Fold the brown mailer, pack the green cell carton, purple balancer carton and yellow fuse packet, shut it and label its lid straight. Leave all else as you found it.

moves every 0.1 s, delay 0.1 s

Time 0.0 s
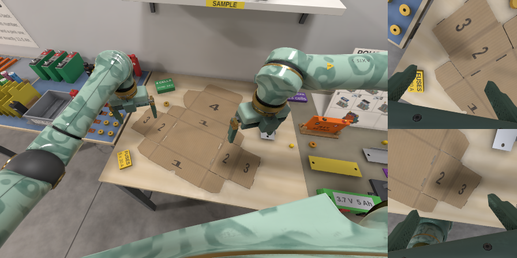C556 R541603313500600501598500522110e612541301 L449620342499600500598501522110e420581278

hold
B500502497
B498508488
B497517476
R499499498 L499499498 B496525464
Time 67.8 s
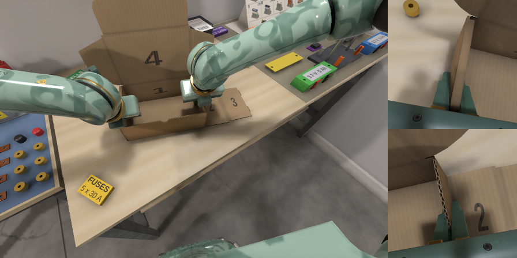C555 R502600345490591541597501523003e572518316 L448598330487584553597500524009e396521275

R502474496492500498500 L498512504
R502461492488500497500
R503458491485500496500
R506460492483500496523
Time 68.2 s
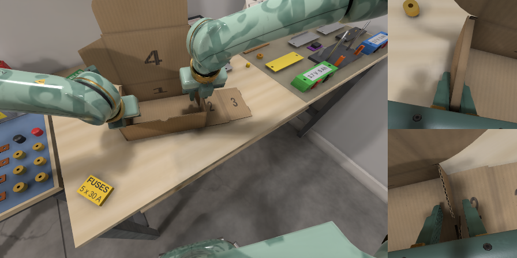C556 R503587342493595529597500523033e574509312 L448598329487584552597500524009e396520275

R519475502483500499500
R534492514485500501519
R542504520487499501500
R542511519489499500500
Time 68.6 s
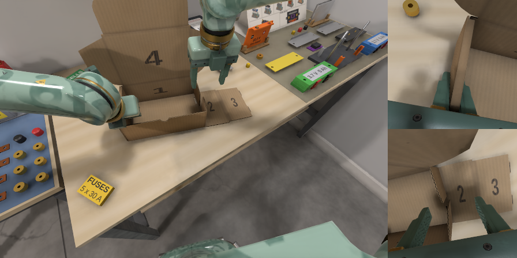C556 R514578344494600507597505523075e583511310 L448598329487584553597500524009e395520275

R537522514493500500500
R532533510
R526538508
R520537506
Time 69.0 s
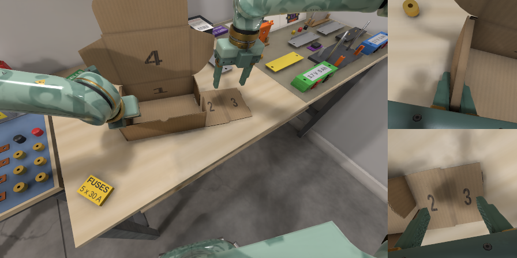C556 R529589349493600498597507523075e591520310 L448598329487584553597500524009e396520275

R511530503
R502522501
R498516501
R498512501
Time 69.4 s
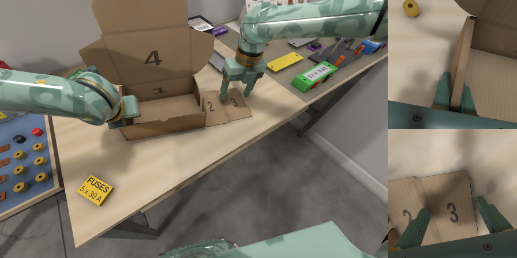C556 R533600350493600498597507523075e592525310 L448598329487584553597500523009e396520275

R499508501
hold
hold
R498505499499501501500
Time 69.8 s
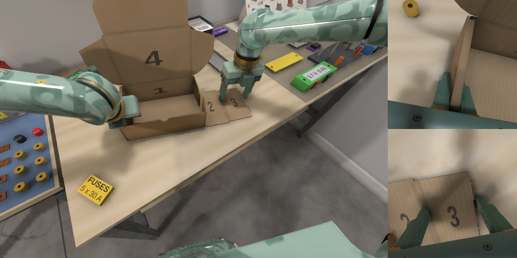C556 R533601351495600499597505523075e592525311 L448598329487584553597500523009e396521275

R496504498
R494503497498501502500
R492503497498501502500
hold
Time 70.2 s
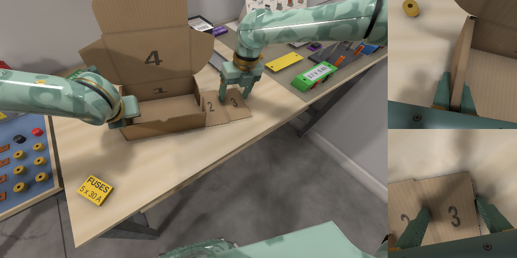C556 R532601350495600499597505522077e591525311 L448598329487584553597500523009e395520275

R493503497
R493501497
R494498497
R493495498
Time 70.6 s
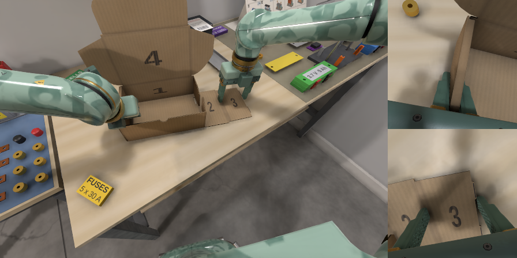C556 R532601350495600499598505522077e591525311 L448598329487584553597500523009e395520275

R492492498
R491491498
R491489497
R489487497
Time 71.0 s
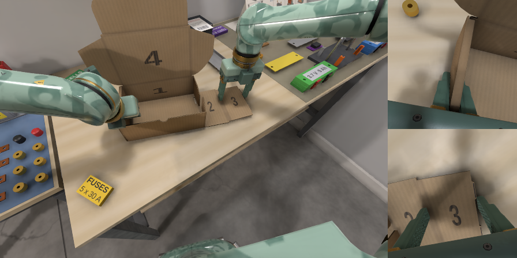C556 R532598350495600499598505521077e591523310 L448598329487584553597500523009e395520275

R486486497
R483485496e493490501
R480484495e491488501
R476486494
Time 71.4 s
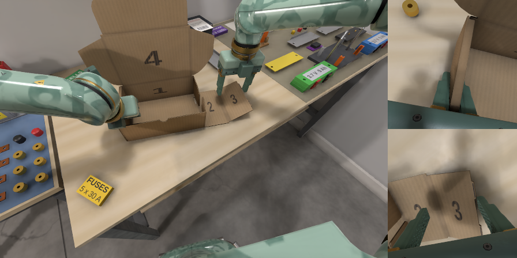C556 R529590349496600500598504521078e588517310 L448598329487584553597500523009e395520275

R474489494
R480496495
hold
hold
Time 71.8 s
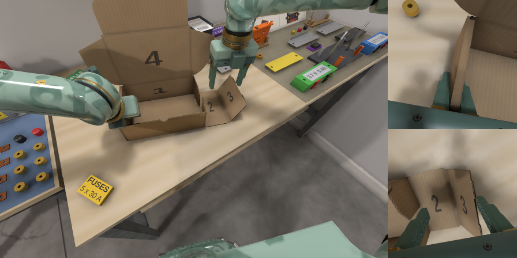C556 R523584348496600500598504521077e585515311 L448598329488584553597500523009e395521275

hold
hold
R509508502498500504478
R523509504497500506460
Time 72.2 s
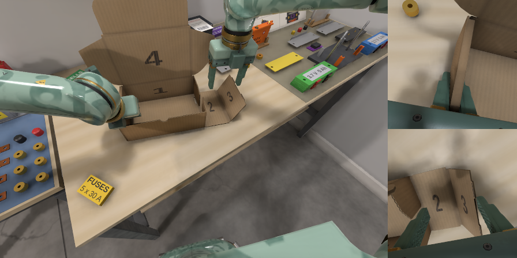C556 R525585348495600500598504521072e587515311 L448598329488584553597500523009e396521275

R530510504496500510461
R528514502495499514472
R528513502496500516500
R527512503496500516488
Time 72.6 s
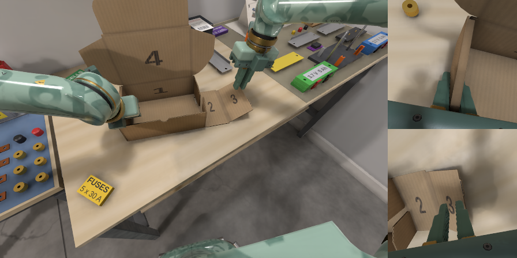C556 R538589350478597495595523521012e603524304 L448598329488584553597500523009e395520275

R522514502496500515500
R516519502496501514500
R507522501497501512500
R498523500498500509500
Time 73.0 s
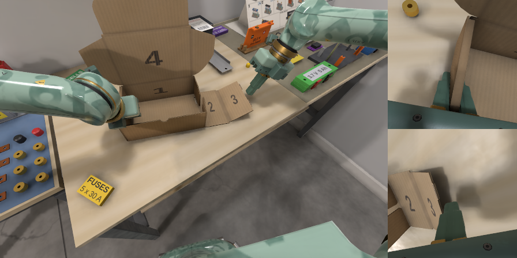C556 R545596350458590490588543519000e611533299 L448598329488584553597500523009e395520275

R488515498499500506500
R481505497499500504500
R478497497
R479492497500500501500e493493506
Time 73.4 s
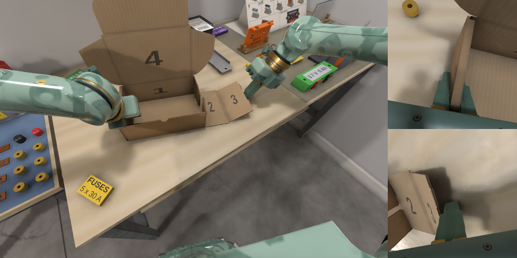C556 R538599349452587489585549518000e610535300 L448598329488584553597500523009e395521275

R481486497500500501500
R482483497499500501500
R483481497
R483478497500500500510
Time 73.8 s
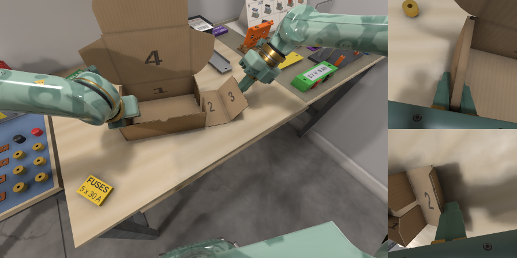C556 R532591347451586489584551518000e608531302 L448598329488584553597500523009e395520275

R481478497
R479480497499500502540
R481485498498500506540
R484491498498500508519
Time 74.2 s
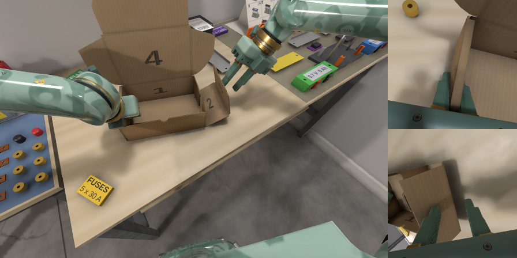C556 R524582345447584488582554518050e605528303 L448598329488584553597500523009e396520275

R491496500498500506500
R496499501
hold
hold
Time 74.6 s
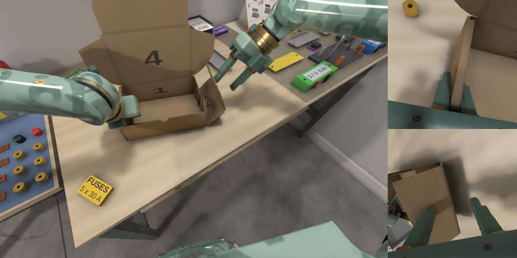C556 R521581345443581487579559517059e605529303 L448598329487584553597500523009e395520275

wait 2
R487501498500500502507
R474501496499500504512
R468502494499500505500e487501509
R469502495499501505497
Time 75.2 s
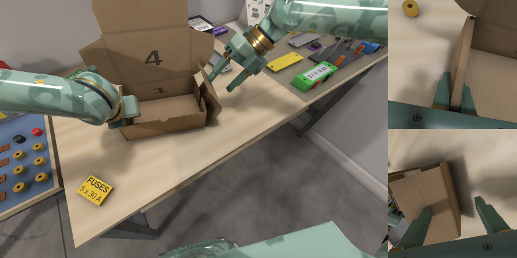C556 R515581343440578487577562517071e602530305 L448598329488584553597500523009e395520275

R471504495499500504500
R473506495499500503492
R477509496499500500500
R483510497500500495494
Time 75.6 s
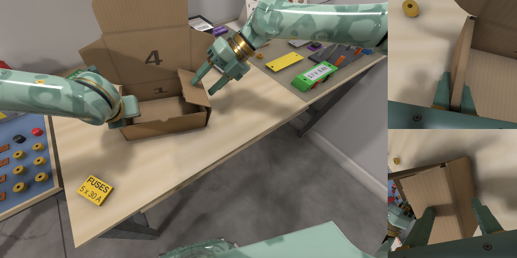C556 R502582341435575486573566516060e597531309 L448598329487584553597500523009e395520275

R491510499502500489500
R497510501503499485490
R500510502504499483500
R500510501504500482490e475478506
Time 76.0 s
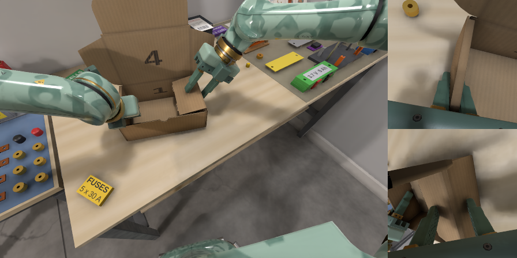C556 R500586340449585488583552518044e588525312 L448598329487584553597500523009e395520275

R502512501504500482500e474479505
R501513501503500483495e472483505
R502516502503500483500
R501518502503500483500
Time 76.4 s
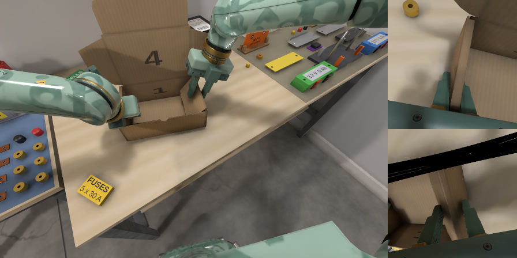C556 R501590340473596494594527520031e577517314 L448598329487584553597500523009e395520275

R501519502503500484500 L498512504
R501519502503500486500
R502513502502500491500
R502507502501500496500
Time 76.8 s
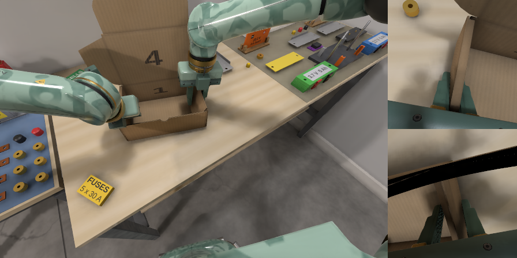C556 R501597340494600499598506521031e566515315 L448598329487584553597500523009e396520275

hold
hold
hold
R503502502500500498497
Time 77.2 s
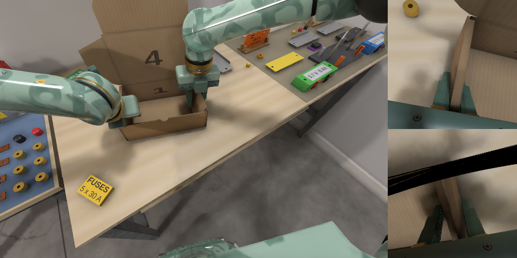C556 R501597340496600499598504521031e565515315 L448598329487584553597500523009e396520275

R505502502500500496488
R507500503
R505500503501500499490
R505500504507500501500
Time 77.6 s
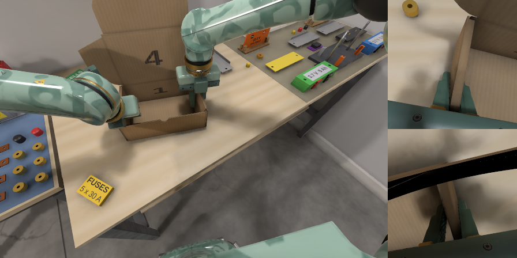C556 R503597341499600500598501521014e565515315 L448598329488584553597500523009e396520275

R502500505513501502496
R501500505516501503500
R501500505518500504500e509491496
R501500505519500504500e510498498
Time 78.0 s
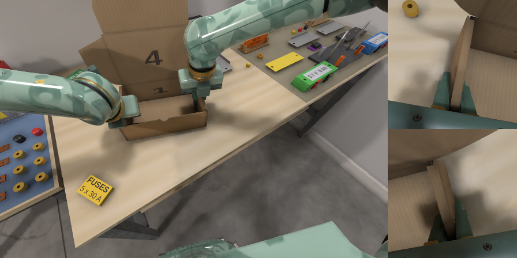C556 R503597341495598519598501521010e568511314 L448598329488584553597500523009e396520275

R501500506518501503500e506499499
R500500506518501503500e506505501
R500500506517500503500e506509502
R500502505515501503500e504511503
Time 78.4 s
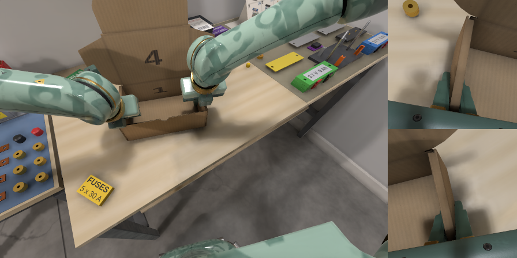C556 R503597342490589544598500522010e572513314 L448598329488584553597500523009e396520275

R500504505512501502500e501510503
R500510504507501502500e498509503
R501515503
R501516502503500500500
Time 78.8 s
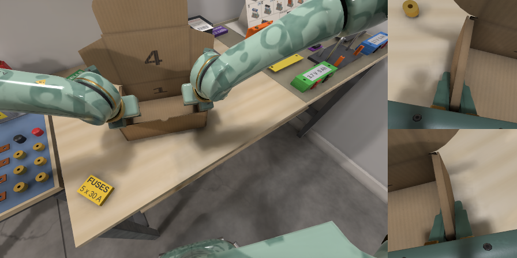C555 R503597344487583554598501521010e572514315 L448598330487584553597500524009e396521275

hold
hold
R502505499496500499518 L499503501496500499519
R503495496488500497521 L499491497489501498522
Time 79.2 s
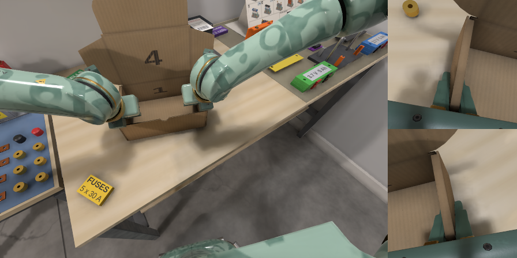C555 R503597343488584553598501521012e572514314 L448598329488585551597500523012e396520275

R502477493486500497500 L500473494487501497500
R502463487486500497500 L502461486485501496505
R508459483485500497500 L499457479484504497500
R515461482484500497500 L491460475484508498511
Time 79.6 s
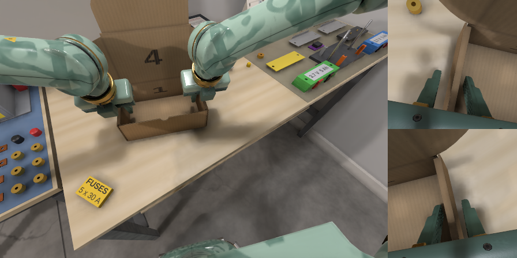C556 R505586338493594533598500521031e575504309 L448585324493595531598500521036e394509269

R526467481486500497500 L483468471487512499500
R535473480490499498503 L476476467491515500512
R541479480492499499500 L472481465493517500500
R544483480493500499500 L470483465494518501512
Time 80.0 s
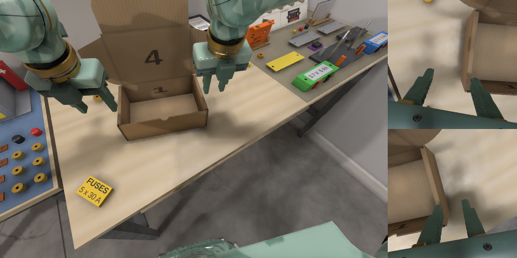C556 R517573330496599516598501522034e589499302 L440573311498599516600501502059e384506256

R545484481494500498500e543503478 L470484466494518501500
R545484481494500498503e542509478 L470485465494518501513
R545484480494500498500e542515477 L470484465494518501500
R545484480494500498500e539519476 L469484465494518502512
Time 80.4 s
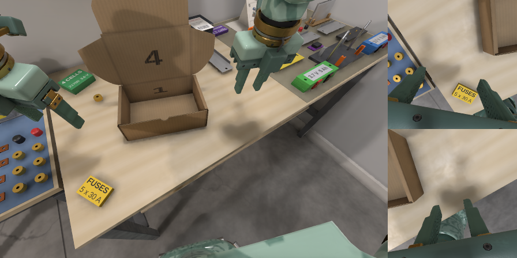C556 R536566322497600508598501522037e608503292 L427566297501600509597501475084e374509240

R545484481494500498500e537522475 L469484465493518502500
R542485483494500498500 L472485468494517501500
R526491488 L483490480496511501500
R509497495498500499503 L493497492
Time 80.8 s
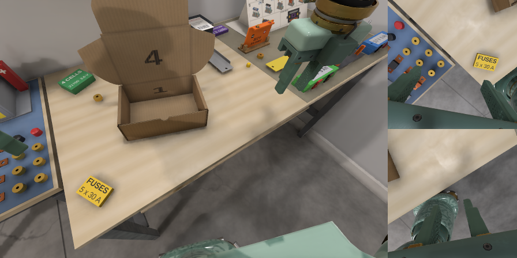C556 R554559315499600500598501522037e620510282 L415559283501600501588500452096e369512227

hold
hold
hold
hold
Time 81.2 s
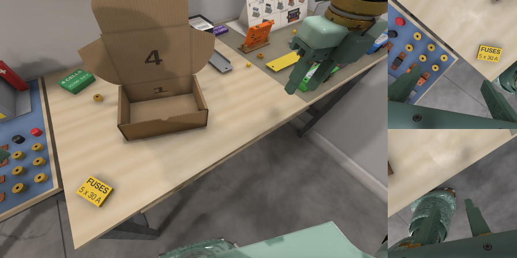C556 R555559314499600499598501522040e620510282 L414559282500600500587500450096e369512227

hold
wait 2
R501499499 L501499499
R501498498 L501498498
R501498497
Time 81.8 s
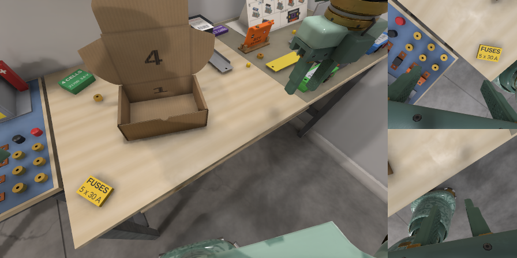C556 R555559314500600499598501522040e620510282 L414559282500600500587500451096e369512227

R500499498
L500500499
hold
hold
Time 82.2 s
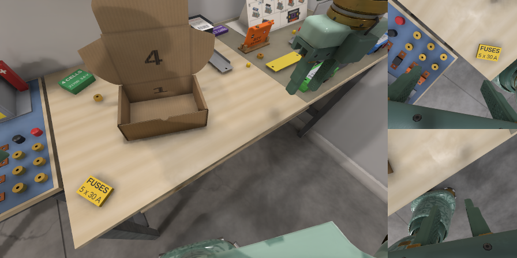C556 R555559314500600499598501522040e620510282 L414559282500600500587500451096e369512227

B502499500
B505495500
B509491500
B512488500
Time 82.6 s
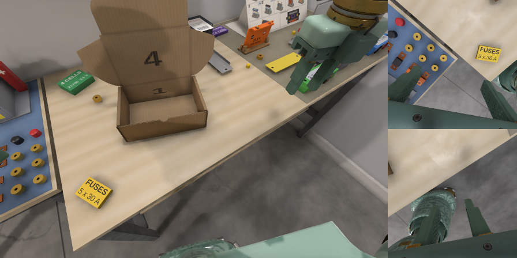C556 R555558314500600499598500522040e620510282 L414559282500600500587500451096e369512227

B516485500
B519482500
B521480499
B522478499
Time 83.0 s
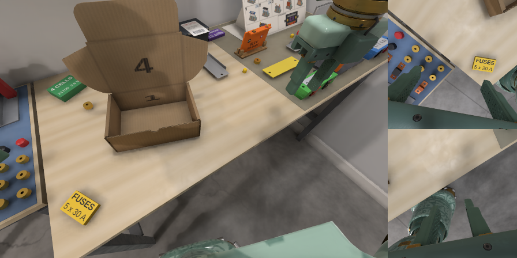C556 R555559314500600499598501522040e620510282 L414559282500600500587500450096e369512227

B524477500
B524477500
B524478500
B523478499
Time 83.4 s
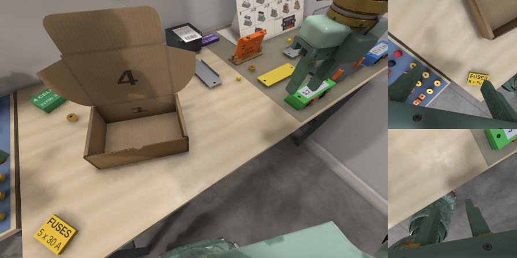C556 R555559314500600499598501522040e620510282 L414559282500600500587500451096e369512227

B521480499
B519482500
B516485500
B513488500
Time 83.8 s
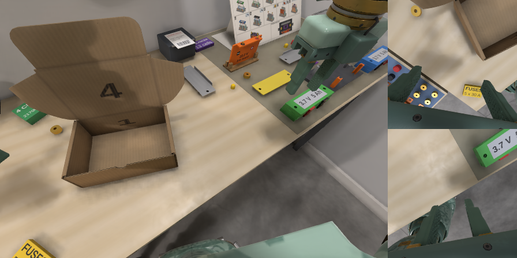C556 R555559314500600499598501522040e620510282 L414559282500600500587500451096e369512227

B509491500
B506494500
hold
hold
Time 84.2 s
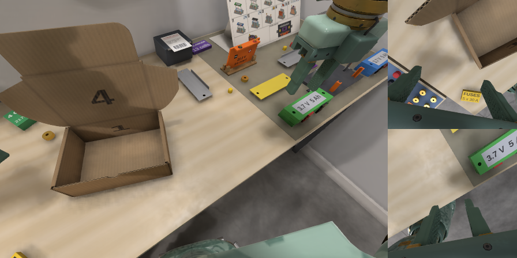C556 R555559314499600499598501522040e620510282 L414559282500600500587500451096e368512227

hold
hold
hold
L488500482
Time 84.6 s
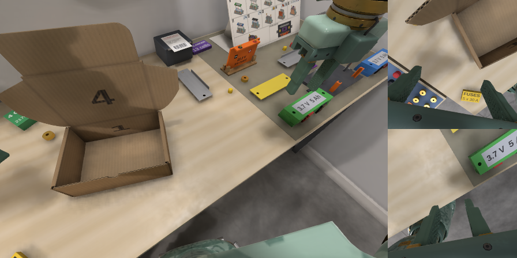C556 R555559314500600499598501522040e620510282 L414559282500600500587500451096e369512227

L476501469
L469505485
L468510513
L470513533
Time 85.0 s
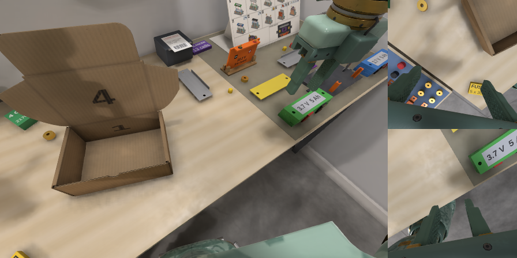C556 R555559314500600499598501522040e620510282 L403561278500600500587500450096e365520218

L474513541
L476512542
L476512543
L476512544
